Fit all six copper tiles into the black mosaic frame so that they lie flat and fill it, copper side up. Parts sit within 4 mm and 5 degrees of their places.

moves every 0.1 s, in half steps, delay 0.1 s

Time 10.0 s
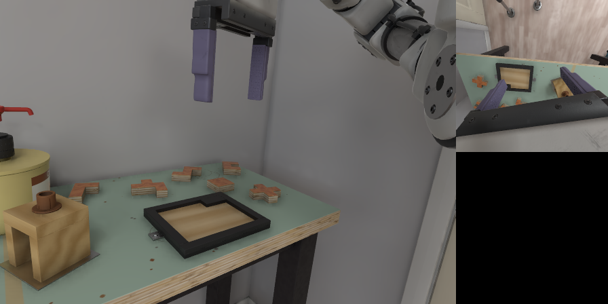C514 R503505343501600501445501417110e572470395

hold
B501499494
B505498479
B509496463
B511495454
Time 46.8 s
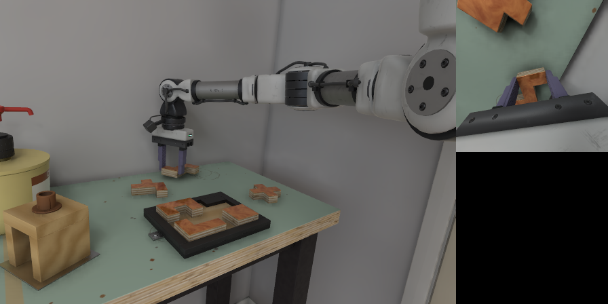C514 R463566451500600500407500538054e545498410

R530454441498518499500
R540478417498524499500e572492508
R547494407498526499500
R547498407498526499500
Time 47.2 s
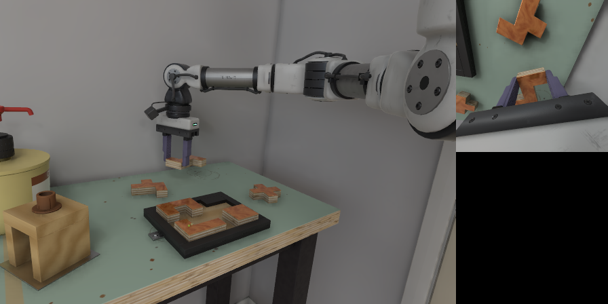C514 R470558436500600500414500551054e560495412

R545500406498524499500
R546500405498524499500
R548500406498526499500
R546502409498526499500
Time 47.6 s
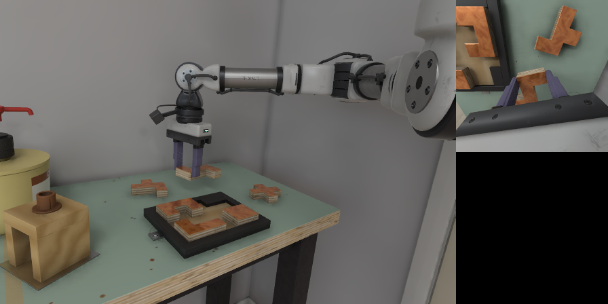C514 R479558419500600500423500564054e570494412

R540506417498522499500
R534508430498518499500
R524510452498512499500
R514510473498508499500
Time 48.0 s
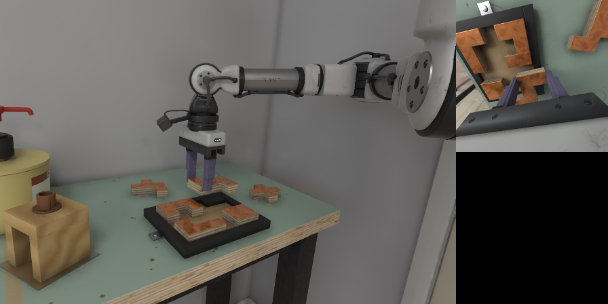C514 R489559400500600500436500577054e580493410

R504510488
R500510496
R500506500
hold
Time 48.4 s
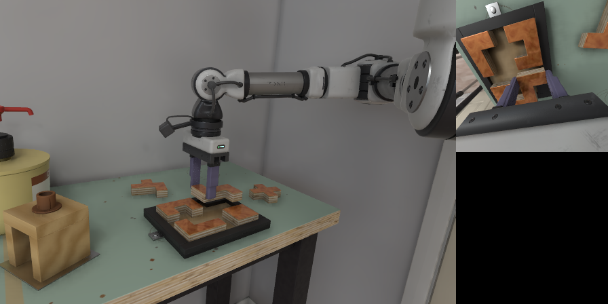C514 R490561398501600499438501579054e580494410

hold
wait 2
R500502500
R498506499502502501500
R498510499
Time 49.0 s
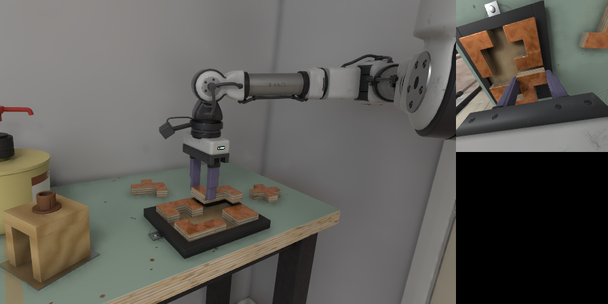C514 R490562398500600500439500579054e580494410

R500510500e499510502
R502508501e503512499
R502508501
R500510500
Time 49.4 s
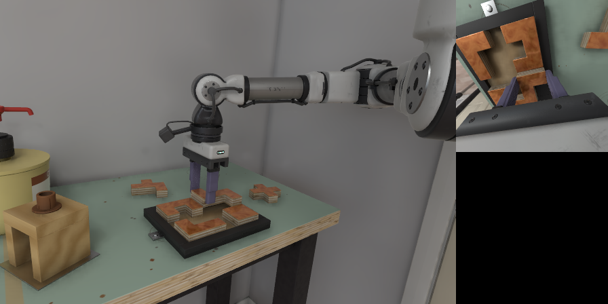C514 R490564398500600500439500579054e580496410

R500510500
R500508500
R500508500
R500510500
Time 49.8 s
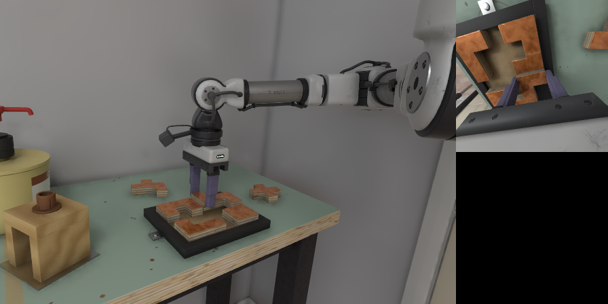C514 R490566398500600500439500579054e580497410

R500510500
R500510500
R500506500
hold
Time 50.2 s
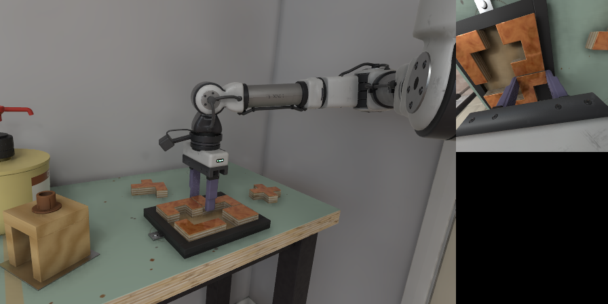C514 R490568398500600500439500579054e580498410

hold
R500502500500498500510
R500502500500498500509
hold
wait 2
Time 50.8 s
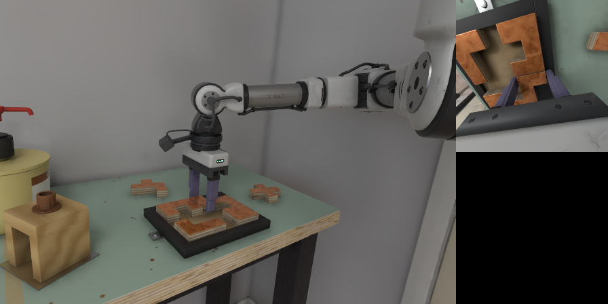C514 R490568398500600500438500578064e580498410

hold
hold
hold
R500486500
R503474504500502500500
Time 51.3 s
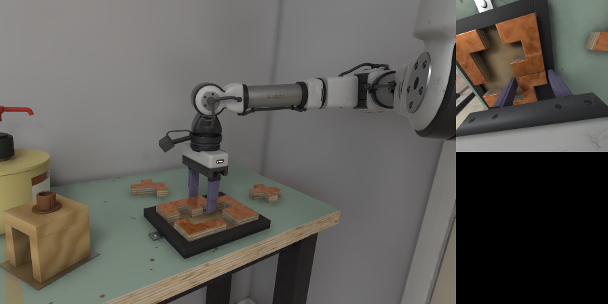C514 R490567398500600500438500578063e580498410

R524466519500506500500
R545464534500510500535
R565476549500512500500
R575490556500512500500
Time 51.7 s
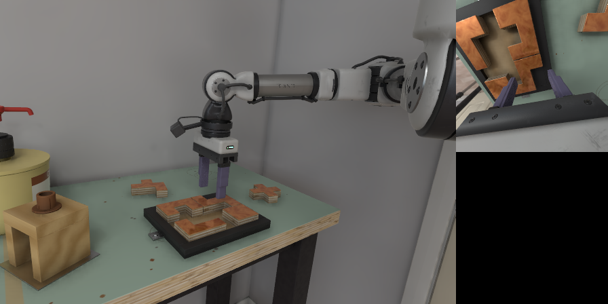C514 R499560405500600500443500582063e589494408

R580496559500514500500
R580498559500514500500
R580500559500514500500e564506467
R578502558498514499500
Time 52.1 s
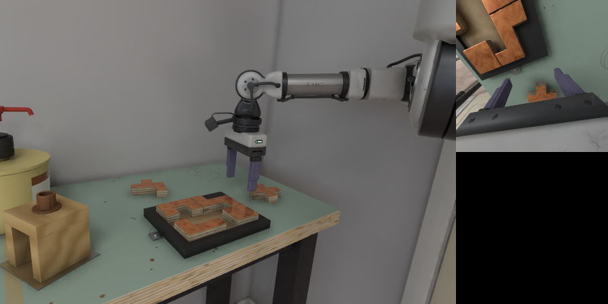C514 R516560418500600500452500588098e605493401

R569506553500512500500
R557510542501510498500
R539510529501506498500
R523510516
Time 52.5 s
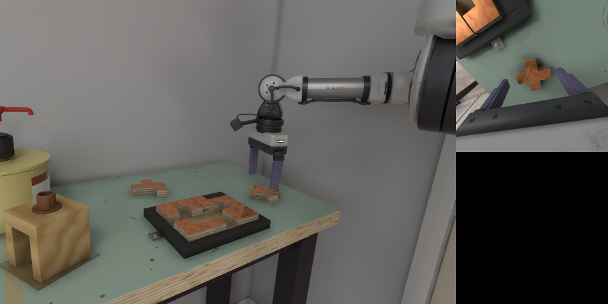C514 R528561427500600500459500591098e613494396

R510508507500502500500
hold
hold
hold
R499514497
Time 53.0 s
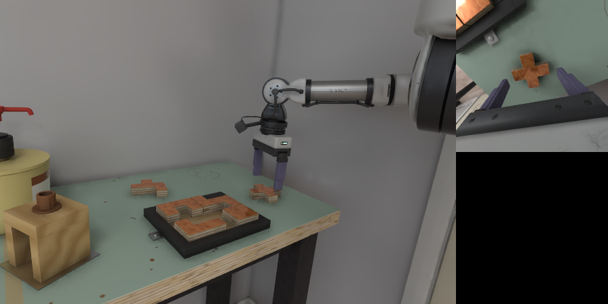C514 R529562428500600500460500591098e614494395

R498528495
R498532495
R501528498
R502520501501500498500
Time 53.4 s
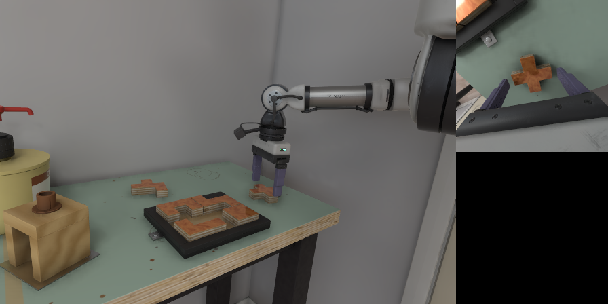C514 R529567427500600500460500591098e614497395

R500510500
hold
hold
R502500501500500500476
